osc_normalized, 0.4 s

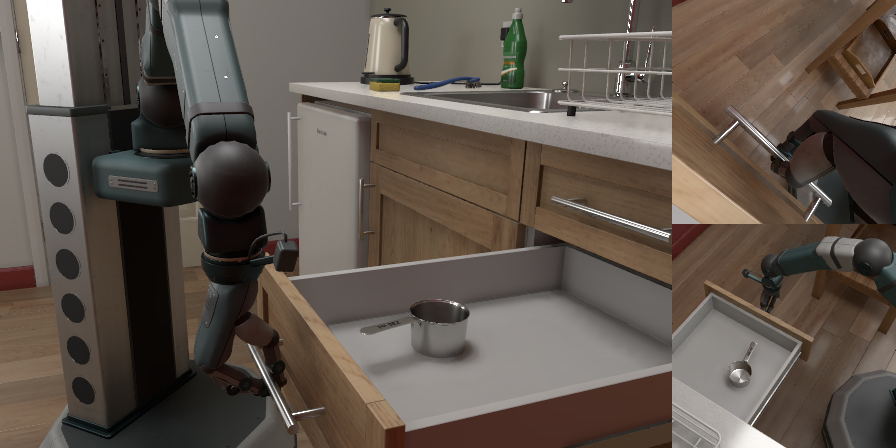R 504 -389 29, 39 46 -80, -56 -56 -60, 0, tips 16 39 122, 22 48 125, 6 47 122. Camera 817 -896 383, -40 87 -27, 91 42 0

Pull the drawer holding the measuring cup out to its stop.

[-0.124, -0.117, 0.000, 0.000, 0.000, 0.000, 1.00, 0.000, 0.000, 0.000, 0.000, 0.000, 0.000, 0.000, 0.000, 0.000]
